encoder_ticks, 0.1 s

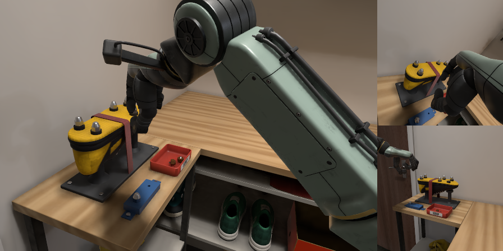R joints -14 8 120 -24 -78 36, 643 69 206, 33 4 -94, 87 -41 28, 13, tips 22 34 128, 23 79 131, 8 53 89, -13 49 79. Torso joints 712. Camera 278 316 386, 61 -68 -39, -72 -69 9
1887,2134,3410,1770,1160,2454,13,22,34,128,23,79,131,8,53,89,-13,49,79,712

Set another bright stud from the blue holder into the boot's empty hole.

1918,2105,3388,1842,1187,2372,13,22,34,128,24,79,131,7,53,89,-13,48,79,712
